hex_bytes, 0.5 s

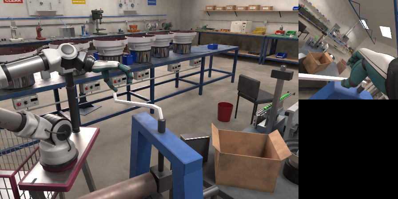R -111 283 892, 50 87 1, 84 -49 23, 52, tips 15 13 125, 21 80 126, 4 81 125, -12 81 122. Camera 1541, 0 36 93, 100 0 0

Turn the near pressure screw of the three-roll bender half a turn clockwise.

7F682C9D189A65F41773A800800800800800800800800800800800800
